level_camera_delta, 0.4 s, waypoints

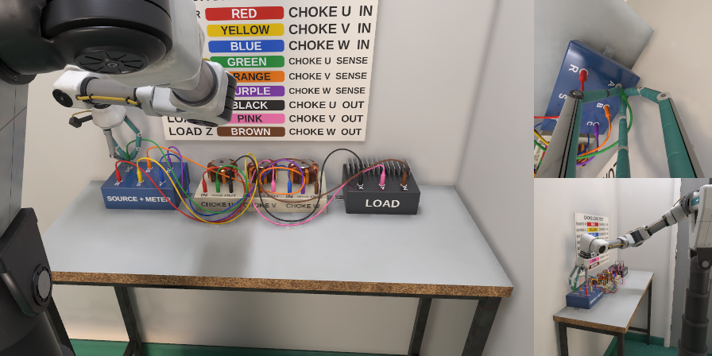R -412 514 1036, 1 94 34, 7 -34 94, 6, tips 0 -11 199, 7 5 199, -7 5 199. Base. Camera 616, -2 50 87, 100 3 0

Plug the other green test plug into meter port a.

R500505499500500500505t500516494i480488490m521488490 B500500500
